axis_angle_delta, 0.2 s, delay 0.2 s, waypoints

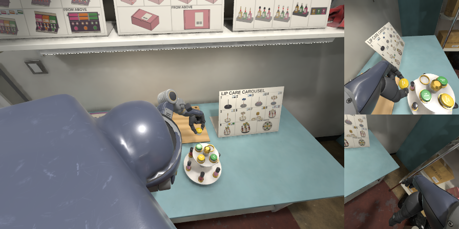R 479 -115 378, 0 0 -100, 100 0 0, 96, tips 15 -12 123, 21 106 124, 4 106 125, -13 107 122, -28 104 102. L 398 433 216, 5 -46 -89, -99 -13 1, 15, tips 15 -25 124, 16 -65 125, 6 -45 63, -10 -42 56, -22 -42 51. Base. Head 63 45. Camera 69 75 788, 32 63 -71, 89 -45 0

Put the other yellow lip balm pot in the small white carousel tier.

right position: 0.0 0.1 0.0; rotation: 0.78 -0.62 0.06 0.1; thumb: 0.0 0.0 0.0
left position: 1.7 -7.2 -1.4; rotation: -0.02 0.00 -1.00 22.7; gripper: 0.1; thumb: 0.3 -1.4 -0.3; index: 0.1 1.3 -0.4; middle: 0.0 0.0 0.1; ring: 0.0 0.0 0.0; little: 0.0 0.0 0.0
base: 0.0 0.0 0.0
head: -0.2 0.0
